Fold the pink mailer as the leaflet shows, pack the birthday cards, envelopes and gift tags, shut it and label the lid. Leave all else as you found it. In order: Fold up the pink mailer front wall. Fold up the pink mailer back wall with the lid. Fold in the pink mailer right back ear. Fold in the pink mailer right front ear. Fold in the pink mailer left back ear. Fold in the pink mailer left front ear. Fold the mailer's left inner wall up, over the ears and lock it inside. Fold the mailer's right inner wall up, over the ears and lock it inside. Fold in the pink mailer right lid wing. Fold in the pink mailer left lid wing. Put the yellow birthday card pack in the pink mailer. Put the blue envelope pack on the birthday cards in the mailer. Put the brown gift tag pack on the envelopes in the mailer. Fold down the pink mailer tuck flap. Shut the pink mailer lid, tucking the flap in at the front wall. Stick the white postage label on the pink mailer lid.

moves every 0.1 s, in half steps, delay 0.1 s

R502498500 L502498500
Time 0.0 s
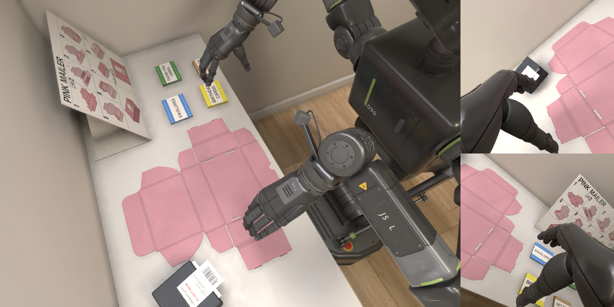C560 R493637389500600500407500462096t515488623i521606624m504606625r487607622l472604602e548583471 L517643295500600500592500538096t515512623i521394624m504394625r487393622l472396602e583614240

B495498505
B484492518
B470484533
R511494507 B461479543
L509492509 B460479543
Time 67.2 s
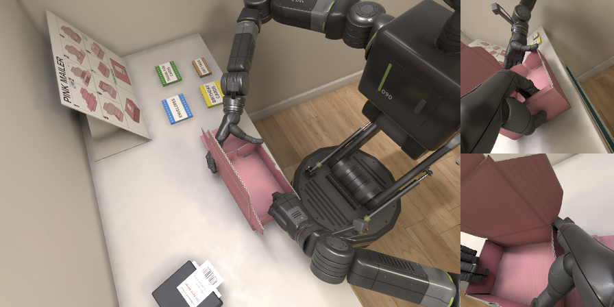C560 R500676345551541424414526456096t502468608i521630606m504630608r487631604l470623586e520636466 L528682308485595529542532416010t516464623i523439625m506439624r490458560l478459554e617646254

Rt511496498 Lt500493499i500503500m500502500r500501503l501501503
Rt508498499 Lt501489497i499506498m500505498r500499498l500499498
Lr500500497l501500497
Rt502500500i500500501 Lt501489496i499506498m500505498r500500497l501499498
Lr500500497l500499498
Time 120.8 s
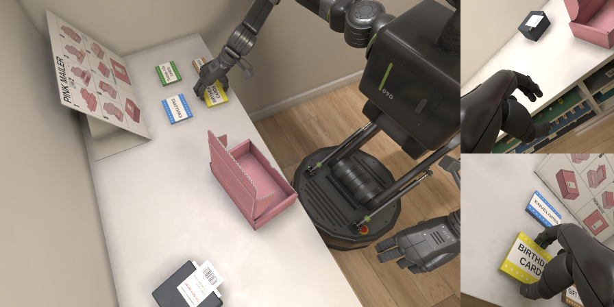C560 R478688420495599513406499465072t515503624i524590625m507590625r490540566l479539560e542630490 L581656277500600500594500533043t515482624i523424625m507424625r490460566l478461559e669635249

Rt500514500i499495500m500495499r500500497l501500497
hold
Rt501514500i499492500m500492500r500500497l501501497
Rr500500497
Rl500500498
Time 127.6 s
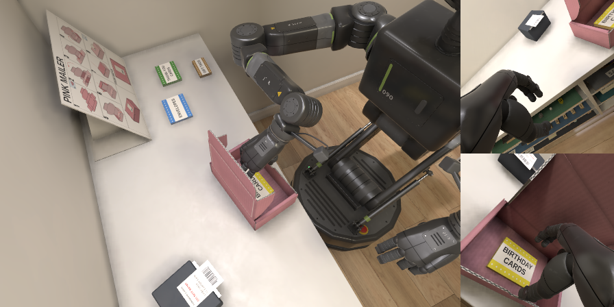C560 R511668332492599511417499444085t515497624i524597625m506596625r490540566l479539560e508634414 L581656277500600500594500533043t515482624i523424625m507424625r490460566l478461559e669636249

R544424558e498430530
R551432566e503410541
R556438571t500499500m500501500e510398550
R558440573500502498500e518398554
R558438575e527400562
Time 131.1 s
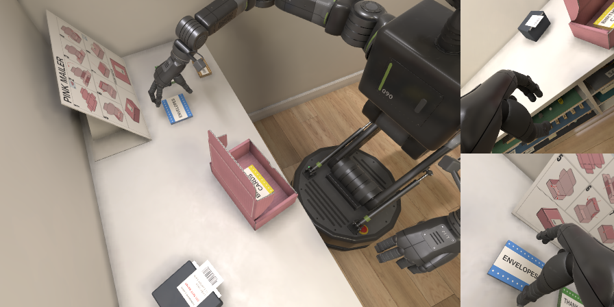C560 R446675405500600500408500460096t515489623i523605625m506605625r490540566l479539560e523626472 L581656277500600500594500533043t515482624i523424625m507424625r490460566l478461559e669635250

hold
hold
R504496498
hold
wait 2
R500520500t501501501i500499501m500499500
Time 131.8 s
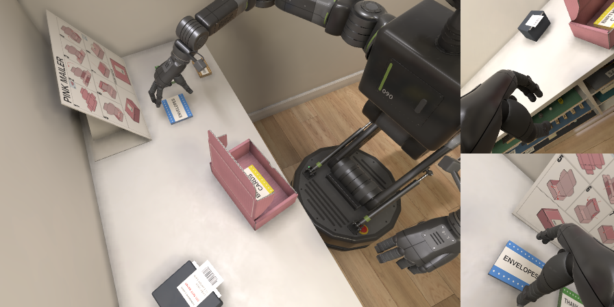C560 R446675405500600500408500460096t515489623i523605625m506605625r490540566l479539560e523626472 L581656277500600500594500533043t515482624i523424625m507424625r490460566l478461559e669635250

R500542500t500503501i500498501m500497500
R502546500t500504501i500499500m500499500
R502538500t500509502i500497501m500496500r500500498l500501498
R502532500t500503500i500497500m500496500r499500500l500501500
R502528500t500502500i500498500m500498500
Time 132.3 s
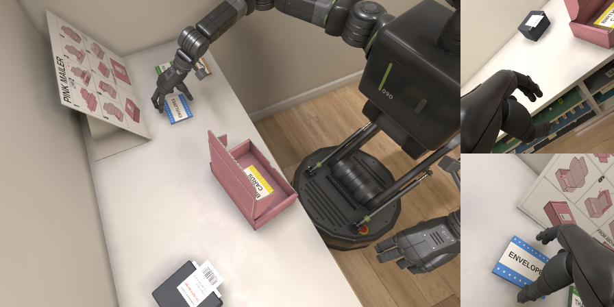C560 R446685404500600500408500460090t515496625i523602626m506601625r490540565l479539559e523629471 L581656277500600500594500533043t515482624i523424625m507424625r490460566l478461559e669635250

R502514500t500505501i500497501m500497501r500500499l500500499
Rt500499500i501501500m500499500r500500501l500499500
Ri501499500
Rt500498499i500501499m500499499r500500501
Rt500505499i500498498m500496499
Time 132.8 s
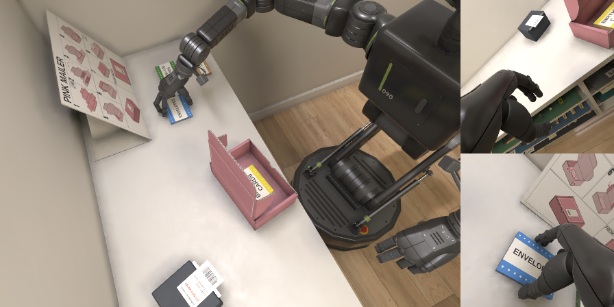C560 R446688404500600500408500460086t515497625i524597627m506598626r490540566l478539559e523630471 L581656277500600500594500533043t515482624i523424625m507424625r490460566l478461559e669635250

Rt500508499i500497498m500495500
Rt500503499i500495498m500494500
Rt500499500i500504499m500494500
Rt500505501i500501501m500498501
Rt500513501i500498501m500498500r500500497l501501498
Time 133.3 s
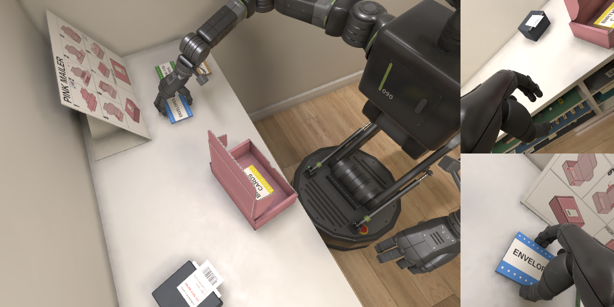C560 R446688404500600500408500460078t515500624i524594625m506592625r490540566l478539559e523630471 L581656277500600500594500533043t515482624i523424625m507424625r490460566l478461559e669635250

Rt501517501i500493501m500496500
Rt500513500m500493499r500500497l501501497
Rm500492500r500500497
Rr500500497l501500498
Rr500500497l500500498
Rr500500497l500500498
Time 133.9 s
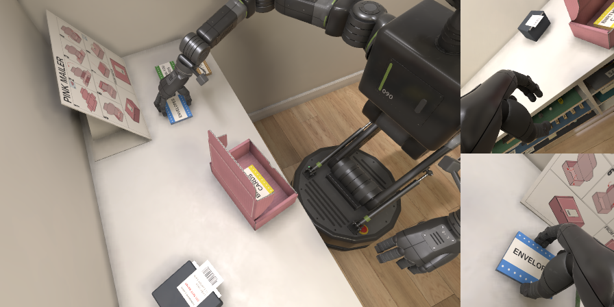C560 R446688405500600500408500460075t515504625i524594626m506593625r490540561l479540555e523630471 L581656277500600500594500533043t515482624i523424625m507424625r490460566l478461559e669635250

R502494500
R508472497r500501497l500501498
R519450490500496502500
R539446480500490502500
R558454473500486500500r500501499l500501498
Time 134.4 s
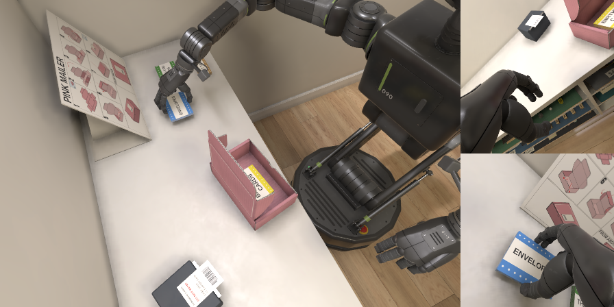C560 R449681403499600500409499458075t515504625i524594626m506593625r490541557l478541552e523629472 L581656277500600500594500533043t515482624i523424625m507424625r490460566l478461559e669635250

R575464465500482498500
R586470458500478500500
R590472454500476500500t501512500r499501499e511490513
R594474453500476500500e507488509
R594476453500476498500
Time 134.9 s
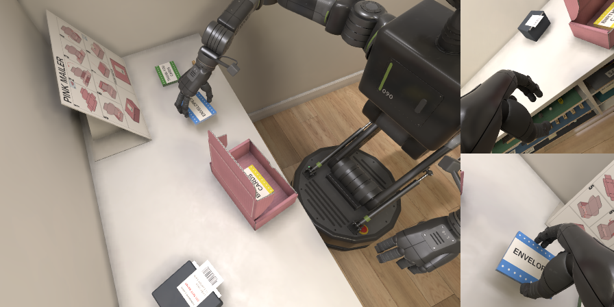C560 R469673392499600500419499442075t515504625i524594626m506593625r490542556l478542551e526627476 L581656277500600500594500533043t515482624i523424625m507424625r490460566l478461559e669635250

R596476453500474498500
R594474453500474498500
R596476453500476500500
R591476448500480500500
R583480443500482498500
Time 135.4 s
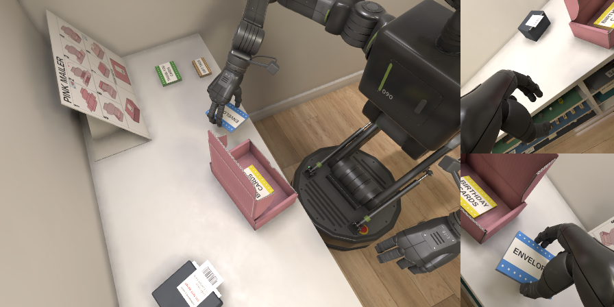C560 R496666378499600500434499424075t516504625i524594626m506593625r489542556l478542551e525624474 L581656277500600500594500533043t515482624i523424625m507424625r490460566l478461559e669636249

R568486436e466478446
R555490424500500498500
R540496414500510500500
R527502407498518500500
R518504399498524500500
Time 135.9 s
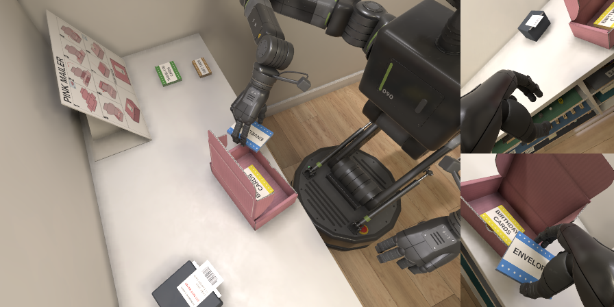C560 R509665359500600500434500425075t516504625i524594626m506593625r489542556l478542551e516620459 L581656277500600500594500533043t515482624i523424625m507424625r490460566l478461559e669635250

R512506395500528500500e468484365
R511506393500530500500e481482359
R510506402498528502500
R509504441498516502500
R504500482
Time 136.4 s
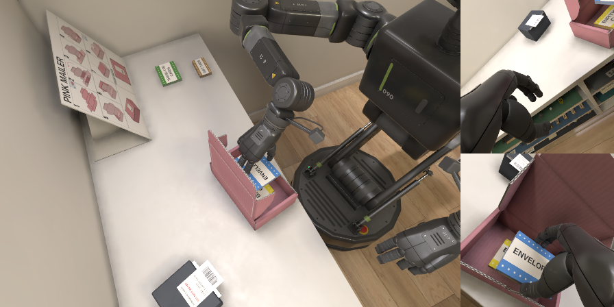C560 R511667332500600500418500443075t516504625i524594626m506593625r489542556l478542551e508617425 L581656277500600500594500533043t515482624i523424625m507424625r490460566l478461559e669635250

Rt499512500i499495500m500493499r500501500
hold
hold
Rt501513500i500494501m500492500
Rt500491500i501499500m500502501r500498507l501498507
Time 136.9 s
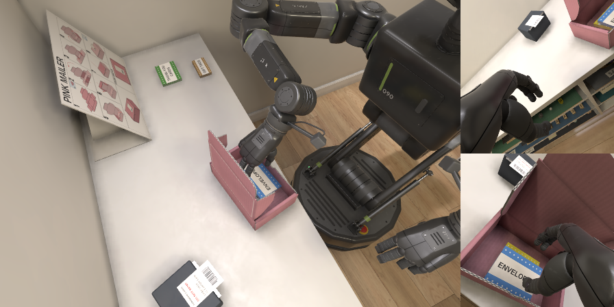C560 R511667331499600500418499443059t515515625i523589626m506587625r490543556l478542551e508617422 L581656277500600500594500533043t515482624i523424625m507424625r490460566l478461559e669635250

R500500504500502500500
hold
R500498504500500500500r500500502
Rr500500502l500500502
Rr500500502
R502498502500496500500i500501500
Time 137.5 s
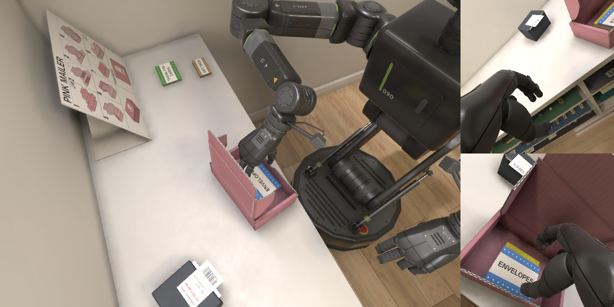C560 R511667331499600500417499444069t515505625i524589626m506589626r490541564l478539558e508617422 L581656277500600500594500533043t515482624i523424625m507424625r490460566l478461559e670635250

R502498504500482502500r500499501
R502498504500470502500t500499500i500502500m500501500
R502498504500464502500r500499501
R504498504500464502500t500498500m500502500
R504498504500464502500m500501500
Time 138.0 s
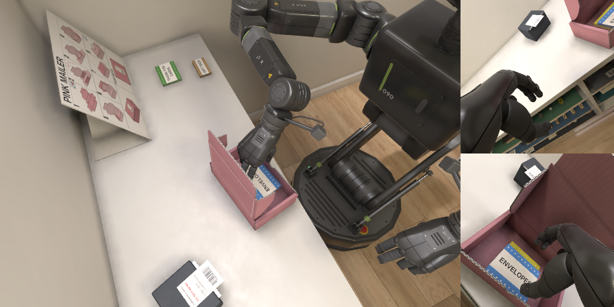C560 R511667332498600500431499427072t515504625i524590626m506590626r490540566l478539559e508618426 L581656277500600500594500533043t515482624i523424625m507424625r490460566l478461559e669635250

R502496504500464500500i500501500m500501500
R502496504500464500500
R502498504500466502500t500499500m500501500e502500520
R504498504500464502500m500501500
R504498504500464502500t500498500i500502500m500502500
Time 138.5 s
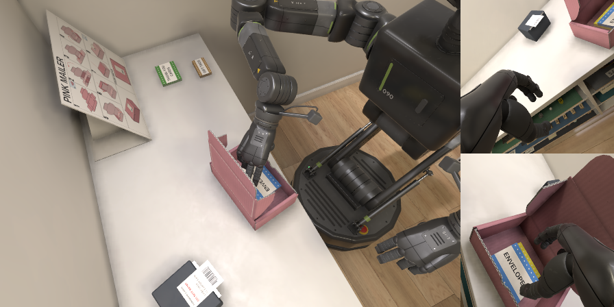C560 R512667332497600500459498409074t515502625i524591626m506591626r490540566l478540559e508620432 L581656277500600500594500533043t515482624i523424625m507424625r490460566l478461559e669635250

R504498504500464502500
R502498504500464502500
R502498504500464502500
R502498504500464502500t500499500m500501500
R504496504502464502500
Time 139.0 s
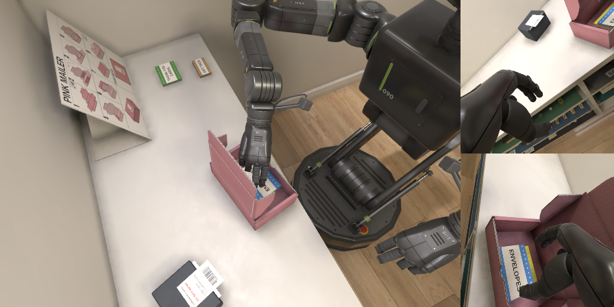C560 R512667333495600499491498400078t515500625i524593626m506593626r490540566l478540559e509622435 L581656277500600500594500533043t515482624i523424625m507424625r490460566l478461559e670635250

R504496504502464502500t500499500i500502500m500502500
R504498504500464502500m500501500e499506494
R504498504500464502500t500499500m500501500
R502498504500464502500
R504498504500464502500t500499500i500501500m500501500
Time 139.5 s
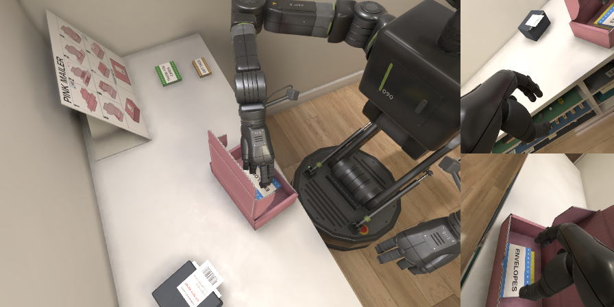C560 R513667333494600497524499403081t514499625i524595626m507595626r490540566l478540559e508624435 L581656277500600500594500533043t515482624i523424625m507424625r490460566l478461559e669635250

R504498504502464500500m500501500
R502496502500468500500
R502498502500482500500
hold
hold
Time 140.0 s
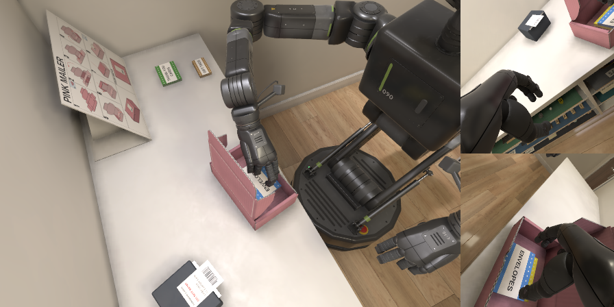C560 R513667334494600497547500412083t514498625i524596626m507595626r490540566l478540559e508627432 L581656277500600500594500533043t515482624i523424625m507424625r490460566l478461559e669635250

hold
Rt501499500i500501500
Rt501494499i499508497m500504499r500500502l501499501
Rt499483495i499518492m499510497r499504520l501498509
Rt500475489i498526486m498526489r496533545l498510534
Rt500475485i498524485m498527486r497573541l493549543
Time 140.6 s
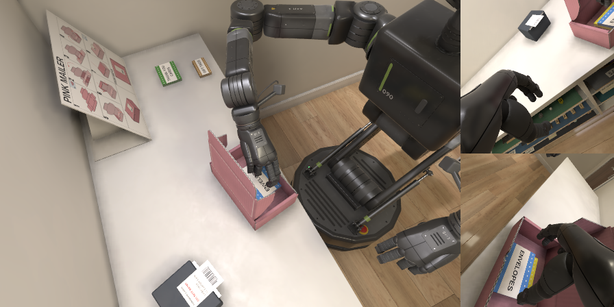C560 R513667334494600497547500412096t515487622i523609621m506603623r489541579l479537566e508627432 L581656277500600500594500533043t515482624i523424625m507424625r490460566l478461559e669635250

Rt501482486r499583516l489583516
Rt500492492i499508494m499508494r501552496l493570493
Rt500497496m499506496r501519493l497538478
Rr500509494l500511488
R502502502t500503503i500496503m500498502r500503500l501502498
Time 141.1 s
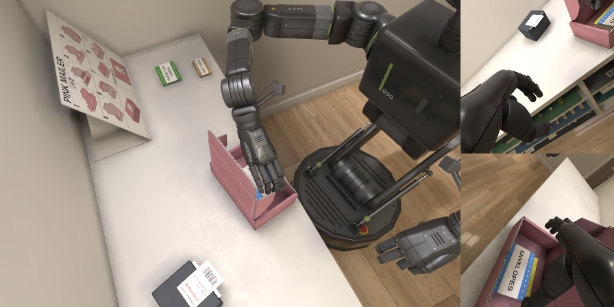C560 R513667334494600497547500412096t515464607i521630607m504629609r487624608l469621588e508627432 L581656277500600500594500533043t515482624i523424625m507424625r490460566l478461559e669635250

R502510502t500502501i500498501m500499501r500501501
R500520502t500499500l501498502
R500528502t500503504i500496504m500496504r500496503l501497503e500506500
R500536502500500502500t500508507i500492507m500494505r500494504l501496504
R502542502t500510507i500491507r500495504l501497503
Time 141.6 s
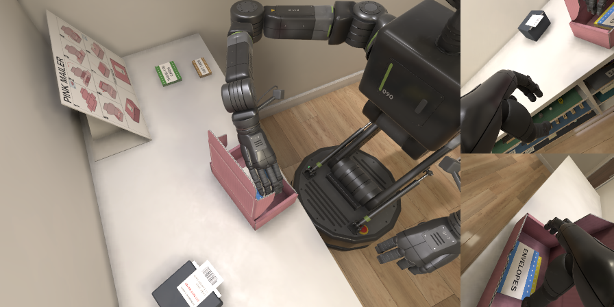C560 R513673333494600497547500412096t515469612i521624612m504625613r487624610l471619590e508629432 L581656277500600500594500533043t515482624i523424625m507424625r490460566l478461559e669635250

R502542504t500503502i500495504m500494504r500495504l501497503
R500524502i500497502m500495503
R500506502t500499499
Rt500501501m500499501l500499501
hold
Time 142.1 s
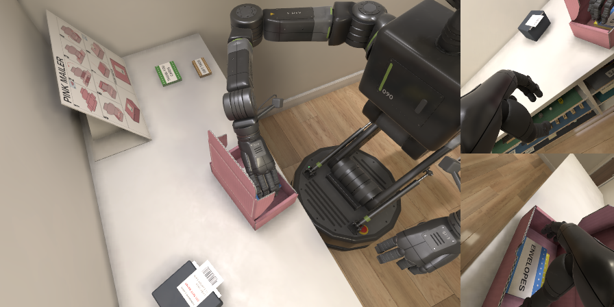C560 R513679334493600497547500412096t515473614i521618617m504618617r488619614l472616593e508632432 L581656277500600500594500533043t515482624i523424625m507424625r490460566l478461559e669635250

R502502502t500499500i500501500
R500512502500496500500t500503502i500501500r500498501l500499501
R500524502500494502500t500505502i500498500m500499500r500497502l500497502
R502528502498494502500t500503501i500496502m500497502
R502524502498494502500t500503501i500499500m500501500
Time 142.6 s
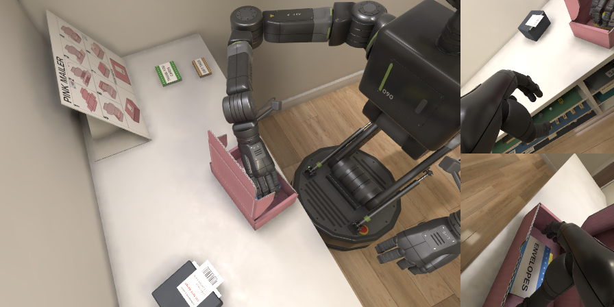C560 R513683334493600496550500413096t515477617i521616617m504617618r488616616l472612596e508634432 L581656277500600500594500533043t515482624i523424625m507424625r490460566l478461559e669635250

R502512502t500503501i500499501m501500500
Rt500500501i500499501m500498501
Rt500500501i500501500m500499501
Rt500504502i500499501m500498501r500496503l500497503
Rt500502501i500498502m500498502r500497502l500495504
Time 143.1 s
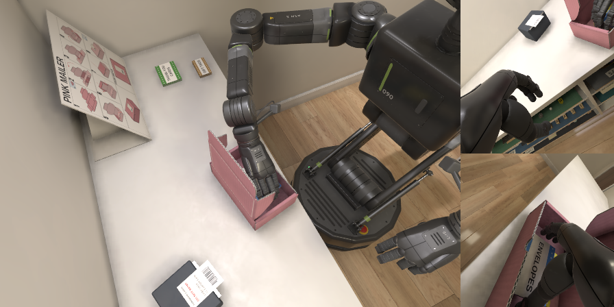C560 R513685334492600495551500414096t515479618i521616618m504616619r488616616l472612596e508636432 L581656277500600500594500533043t515482624i523424625m507424625r490460566l478461559e669635250

Rt500507504i500492505m500492505r500492504l500491506
Rt500509504i500488506m500488505r500489503l500491506
Rt500510504i500488505m500488504r500495503l500496503
Rt500501500i500495502m500499500r500502500
Rt500506502i500501500r500497501
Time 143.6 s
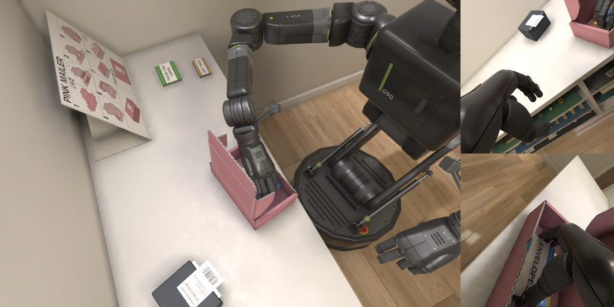C560 R513685333492600495551500414096t515484622i521606624m504607624r488608621l472603603e508635432 L581656277500600500594500533043t515482624i523424625m507424625r490460566l478461559e669635250

Rt500512503i500499500r500499500
Rt500516504i500495501m500498500
Rt499514503i500493502m500496501
Rt499512503
Rr500498501
hold
Rt500512503
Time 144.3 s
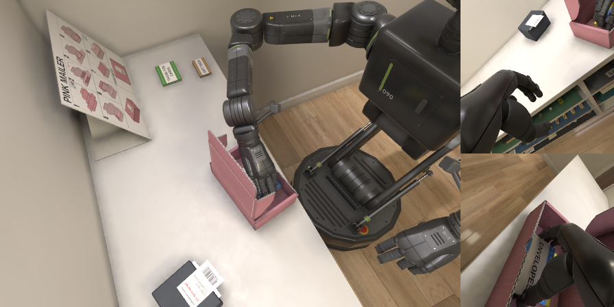C560 R513685334492600496551500414096t515487623i521607623m504608624r487608621l472603603e508635432 L581656277500600500594500533043t515482624i523424625m507424625r490460566l478461559e669635250

Rr500497501
R500498502
R498494502
R494492499
R489492493
R485494490
R483498490
R487500490
